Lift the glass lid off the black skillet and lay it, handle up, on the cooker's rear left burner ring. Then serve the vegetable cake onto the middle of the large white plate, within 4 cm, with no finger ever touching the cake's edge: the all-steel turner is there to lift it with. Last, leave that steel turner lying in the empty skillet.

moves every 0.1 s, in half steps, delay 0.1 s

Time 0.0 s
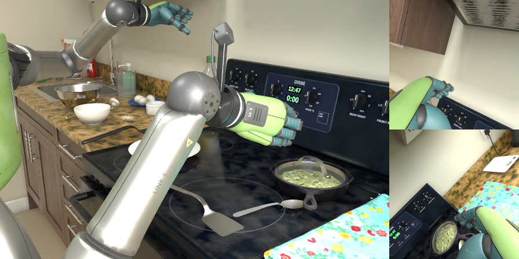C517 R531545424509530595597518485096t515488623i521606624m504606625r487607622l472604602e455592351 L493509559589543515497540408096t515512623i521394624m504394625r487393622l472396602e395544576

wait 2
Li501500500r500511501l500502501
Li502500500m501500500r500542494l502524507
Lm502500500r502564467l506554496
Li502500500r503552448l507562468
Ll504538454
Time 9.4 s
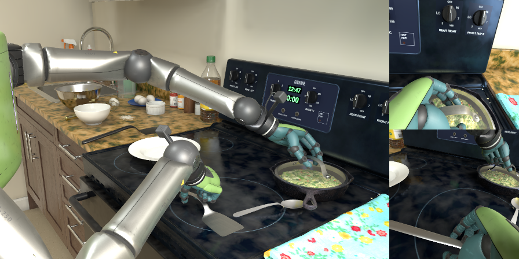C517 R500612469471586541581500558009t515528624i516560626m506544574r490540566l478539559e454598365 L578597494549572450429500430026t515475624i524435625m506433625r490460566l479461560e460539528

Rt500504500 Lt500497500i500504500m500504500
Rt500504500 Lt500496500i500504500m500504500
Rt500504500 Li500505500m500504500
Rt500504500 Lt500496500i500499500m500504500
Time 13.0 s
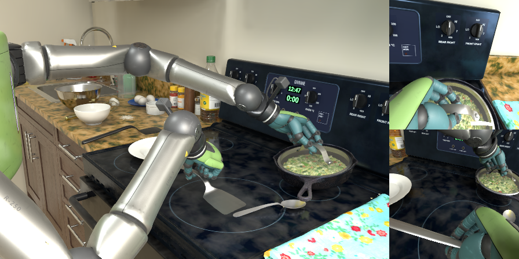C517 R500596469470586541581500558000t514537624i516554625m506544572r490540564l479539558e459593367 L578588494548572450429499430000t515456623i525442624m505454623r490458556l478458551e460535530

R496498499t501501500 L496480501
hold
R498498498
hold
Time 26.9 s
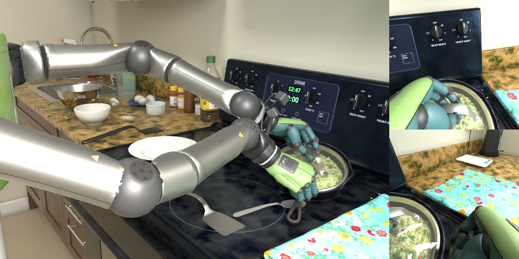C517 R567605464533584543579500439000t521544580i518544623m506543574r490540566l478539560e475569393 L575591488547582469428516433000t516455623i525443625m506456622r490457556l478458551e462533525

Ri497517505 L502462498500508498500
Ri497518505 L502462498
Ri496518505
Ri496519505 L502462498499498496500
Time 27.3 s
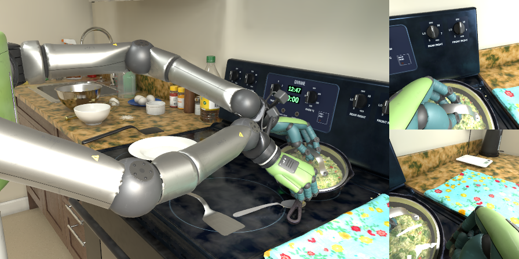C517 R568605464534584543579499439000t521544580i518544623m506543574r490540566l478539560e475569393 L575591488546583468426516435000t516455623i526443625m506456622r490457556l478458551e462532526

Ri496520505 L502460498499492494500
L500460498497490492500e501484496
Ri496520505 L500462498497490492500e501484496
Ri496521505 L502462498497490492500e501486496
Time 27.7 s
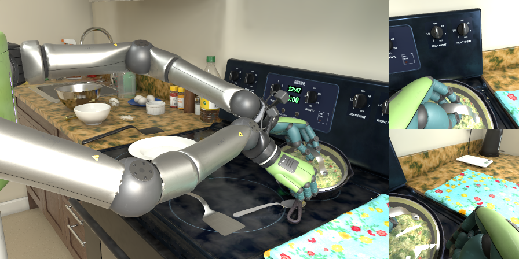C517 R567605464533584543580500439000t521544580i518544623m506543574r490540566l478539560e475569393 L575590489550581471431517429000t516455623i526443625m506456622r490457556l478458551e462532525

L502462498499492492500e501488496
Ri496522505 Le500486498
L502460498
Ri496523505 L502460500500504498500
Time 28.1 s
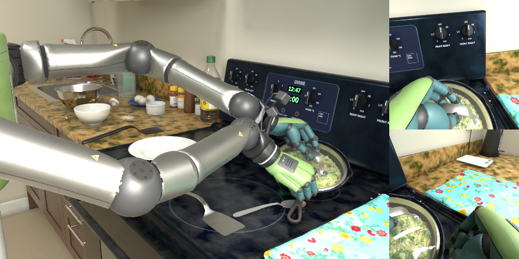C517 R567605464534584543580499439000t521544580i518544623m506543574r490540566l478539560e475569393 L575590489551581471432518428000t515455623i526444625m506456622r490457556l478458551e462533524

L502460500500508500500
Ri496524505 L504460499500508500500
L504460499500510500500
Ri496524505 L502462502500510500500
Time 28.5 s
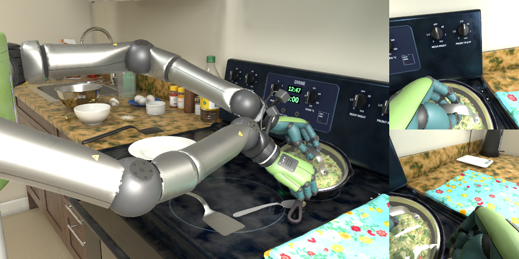C517 R567604464534584543580499440000t521544580i518546624m506543574r490540566l478539560e475568393 L576590488547582469428516433000t516455623i526443625m506456622r490457556l478458551e462532525

L500462502500506498500
Ri495524504 L500462500499500496500
L500462500499494494500
L500462500499492494500
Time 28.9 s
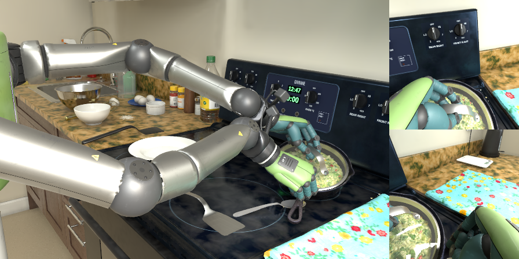C517 R567604465534584543580499440000t521544580i517547624m506543574r490540566l478539560e475568393 L575590488548582469428516433000t516455623i526443625m506456622r490457556l478458551e462532525

L500462500499492494500
Ri495524504 Le500482498
hold
Ri495525504
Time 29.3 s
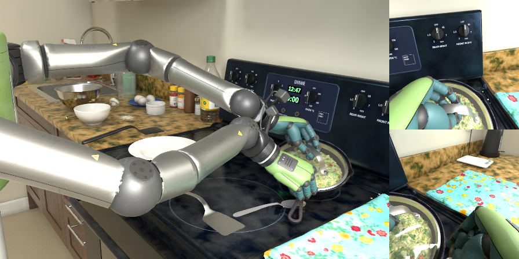C517 R567604465534583543580499440000t521544580i517548625m506543574r490540566l478539560e475568393 L576590489549582470430517431000t516455623i526443625m506456622r490457556l478458551e462532525

hold
hold
hold
hold
Ri495526504
hold
hold
hold
hold
hold
Ri495527504
hold
hold
hold
hold
hold
Ri495528504
hold
hold
hold
hold
hold
Ri495528504
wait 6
Ri495526504
hold
Ri495525504
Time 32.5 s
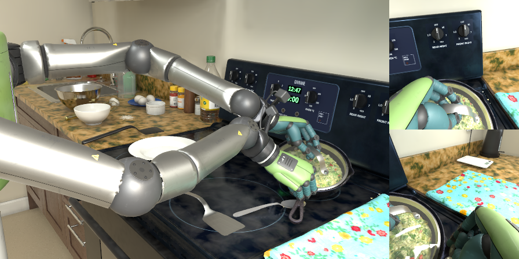C517 R567604465534583543580499440000t521544580i517549625m506543574r490540566l478539560e475568393 L576590489549582470430517431000t516455623i526443625m506456622r490457556l478458551e462532525

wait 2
Ri496524504
Ri496523504
Ri496522504
hold
Ri496521504
Ri496520504
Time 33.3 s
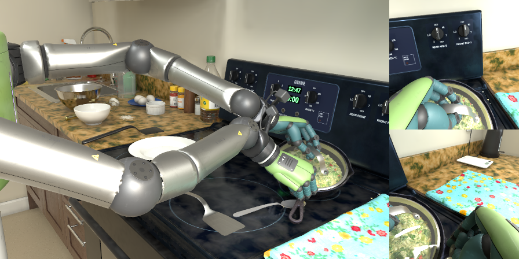C517 R567604465534583543580499439000t521544580i517548624m506543574r490540566l478539560e475568393 L576590489549582470430517431000t516455623i526443625m506456622r490457556l478458551e462532525

Ri496519504
Ri496518503 L500466498
R495544495i496518503 L499474494
R495542497i496518504 L499482494
R494536497i497515504 L499486492e501494496
R494530499i497513504 L499486492e501494496
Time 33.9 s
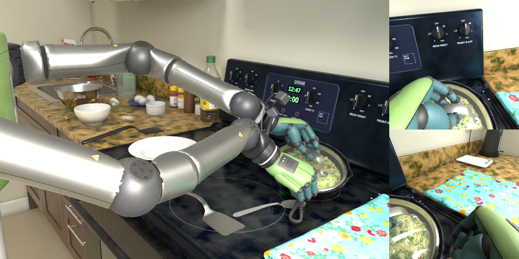C517 R567605464534584543579499439000t521544580i517551625m506543574r490540566l478539560e475569393 L576591489550582470430517430000t516455623i526443625m506456622r490457556l478458551e462533525

R496526499i498511503 L499488494498502498500e500496500
R496520501i498509503 L500488500494502499500e498498502
R498516502i498507502 L501490504492500497500e499500504
R500512502i499505501 L501494508490500497500e497504506
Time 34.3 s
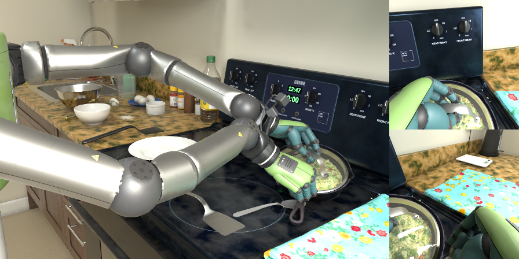C517 R567605464533584542579500439000t521544580i516553626m506543574r490540566l478539560e475568394 L576593489550580467430515430000t516455623i526443625m506456622r490457556l478458551e462534525

R501508504 L502498514488500500500e497506508
R499504504i499502500 L504502518486500502500e497508506
R499502504i499500500 L502504518486500502500e497510506
R501500504i500498500 L502504516486500500500e497510506
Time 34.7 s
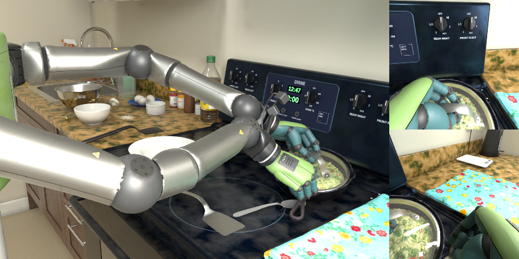C517 R568605465533585542579500439000t521544580i516555626m506543574r490540566l478539560e475568395 L577595492549577459430507429000t516454622i526444624m506455622r490457556l478458551e461537527

R499496508i500496499 L502502512488502500500t505467480i495515493m498514491e497510505
R499494508i500495499 L501502510488502500500e498510502
R499492506i501494498 L501504508490500499500e500508500
R497486505i501493498 L499504506494500499500e500506498
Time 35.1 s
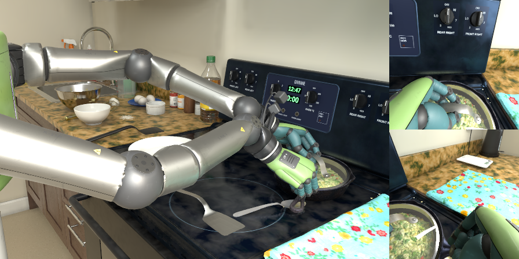C517 R568603466532585542579500439000t521544580i517551625m506543574r490540566l478539560e476566396 L579597494549572451429501430000t516453622i525445624m506455622r490457556l478458551e460539528

R496480501 L498500502496500501500e502504498
R496476499i501492497 L498498500e501502496
R497476494i500499500 L498494500e501500496
R499480494i500502501 L496494503e502498498
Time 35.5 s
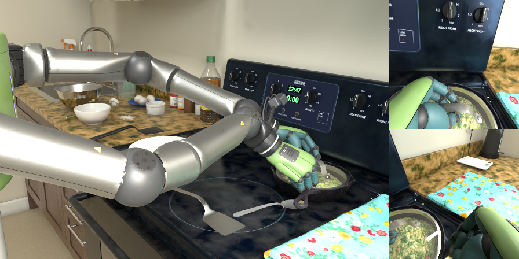C517 R568598466532585542579500439000t521544580i518545624m506543574r490540566l478539560e476565395 L579598494549572450429499430000t516453622i525444624m506455622r490457556l478458551e460540528

R499484496 Le502498498
R498488498
hold
hold
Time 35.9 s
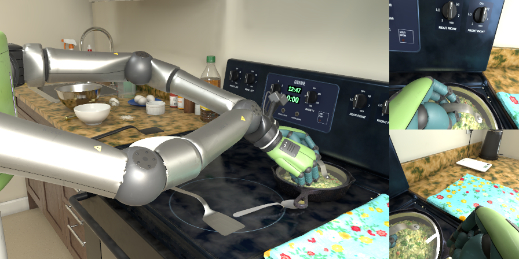C517 R568596465532585542579500439000t521544580i518548625m506543574r490540566l478539560e477564395 L578598494549572450429500430000t516452622i525445624m506456622r490457556l478458551e460540528

hold
hold
hold
R500500502
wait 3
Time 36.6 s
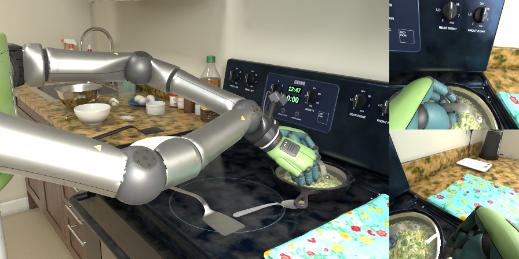C517 R568596466532585542579500439000t521544580i518548625m506543574r490540566l478539560e477564395 L578598494549572450429500430000t516452622i525445624m506456622r490457556l478458551e460540528

L498490500
L498486500
L498482500
L498476500
L498472500
L498470502
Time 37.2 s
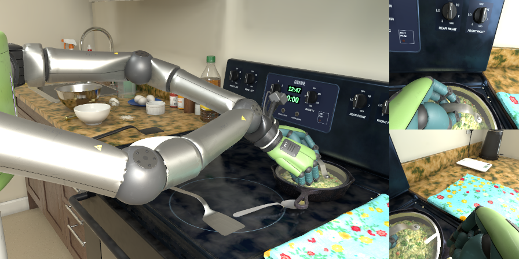C517 R568597466532585542579500439000t521544580i518548625m506543574r490540566l478539560e477564395 L578597494549572450429499430000t516453622i525444624m506456622r490457556l478458551e460539528

L498474500
L498476498
L496480499
hold
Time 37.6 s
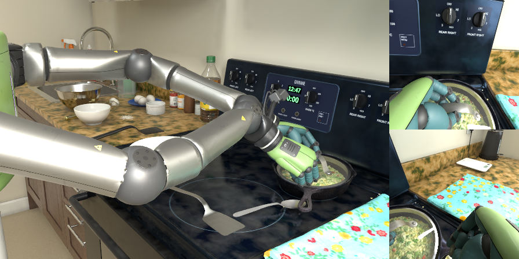C517 R568597466532585542579500439000t521544580i518548625m506543574r490540566l478539560e477564395 L578595494548572450429499430000t516453622i524444624m506456622r490457556l478458551e460538529

hold
hold
hold
hold
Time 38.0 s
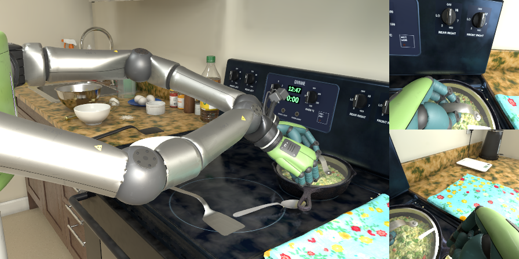C517 R568597466532585542579500439000t521544580i518548625m506543574r490540566l478539560e477564395 L578595494549572450429499430000t516453622i525444624m506456622r490457556l478458551e460538529

hold
hold
hold
hold
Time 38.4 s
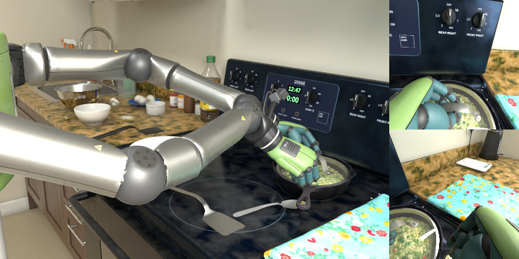C517 R568597466532585542579500439000t521544580i518548625m506543574r490540566l478539560e477564395 L578595494548572450429499430000t516453622i524444624m506456622r490457556l478458551e460538529

hold
hold
hold
hold
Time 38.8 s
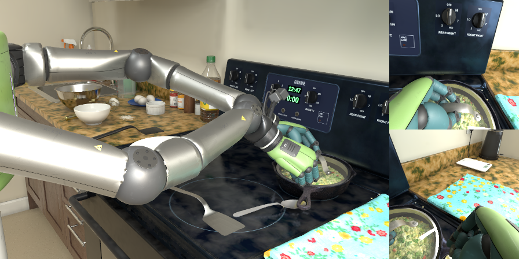C517 R568597466532585542579500439000t521544580i518548625m506543574r490540566l478539560e477564395 L578595494548572450429499430000t516453622i524444624m506456622r490457556l478458551e460538529

R503498492 L498488502
R510498483 L498490502
R516500472 L498492500
R520504467 L496494501
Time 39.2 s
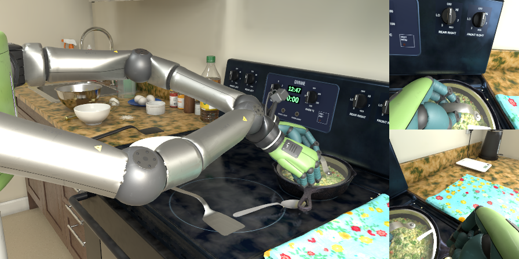C517 R570597463532585542579500439000t521544580i518548625m506543574r490540566l478539560e477564393 L579596494548572450429499430000t516453622i524444624m506456622r490457556l478458551e460539529

R515514474 L496496503
R506524485 L496498503
R499530494 L498496500e501498496
R497532496 L498494500e501496496
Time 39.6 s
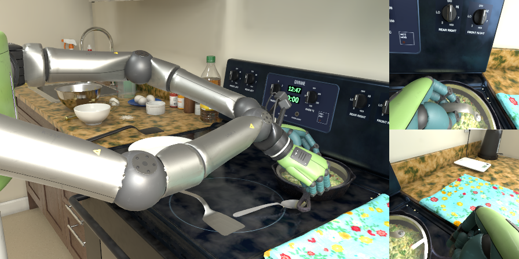C517 R572602458532585542579500439000t521544580i518548625m506543574r490540566l478539560e477566392 L579598494549572450429499430000t516453622i524444624m506456622r490457556l478458551e460540528

R496524501 L496492503e502496498
R496514503 Le500496500
L496490503
R498502498
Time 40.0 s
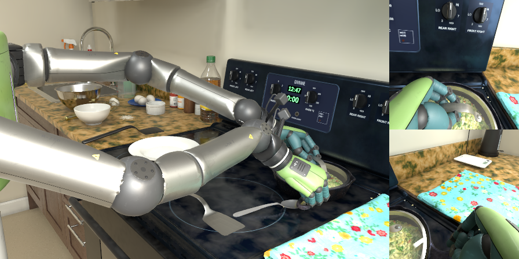C517 R572605459532585542579500439000t521544580i518548625m506543574r490540566l478539560e476567392 L578598494549572450429499430000t516452622i524444624m506456622r490457556l478458551e460540528

R498500498
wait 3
L496490503
L497492505
hold
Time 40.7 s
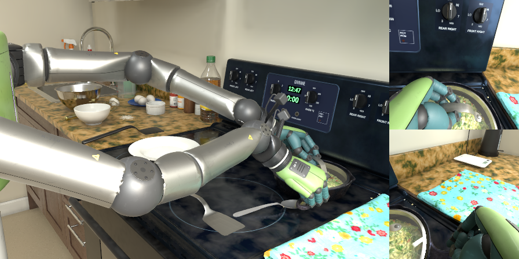C517 R572606458532585542579500439000t521544580i518548625m506543574r490540566l478539560e476568392 L578598494549572450429499430000t516452622i524444624m506456622r490457556l478458551e460540528

hold
hold
L496492501502494500500
L496492501502488500500
Rl499500500 L496490499500482500500
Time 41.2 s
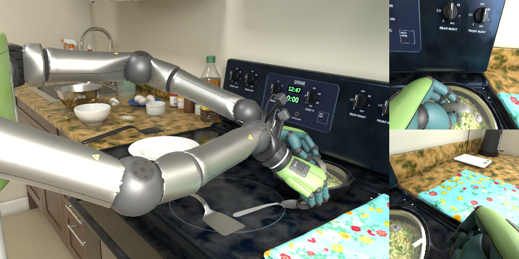C517 R572606458532585542579500439000t521544580i518548625m506543574r490540566l478539560e476567392 L578598494550572452431500428000t516452622i524445624m506456622r490457556l478458551e460540528

L498490498500478498500
L497488496502478498500
L497488496502476500500e511496478
L497488496500474500500e513494474
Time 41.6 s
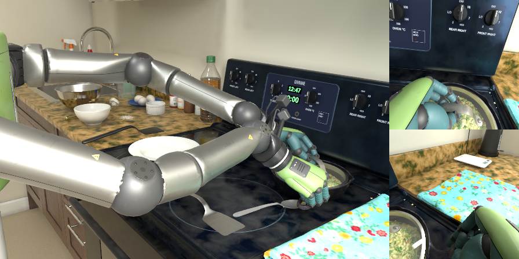C517 R572606458532585542579500439000t521544580i518548625m506543574r490540566l477539560e476567392 L578598494557572460443500418000t516452622i524446624m506456622r490457556l478458551e462541525

L497488496500474500500e512496472
Ri500498499 L497488496500478500500e510498472
Ri500496499 L500486498500478500500e510498472
Ri500496499 L500484498500480500500e510498472
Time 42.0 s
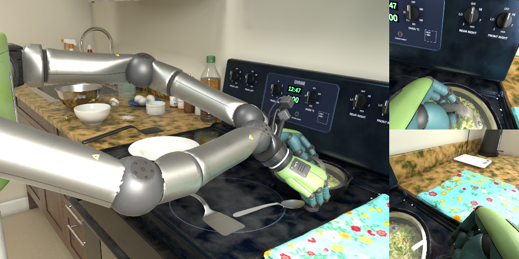C517 R572605458532585542579500439000t521544580i517553626m506543574r490540566l477539560e476567392 L578598494562572470456500410000t516453622i524447623m506455622r490457557l478458551e463541521

Ri501492497 L500484498500482498500e509496475
L500482500500484498500e507496479
Ri501492498l501500500 L500480500498488500500e506494483
Ri501491497 L500478500498490500500e506494485
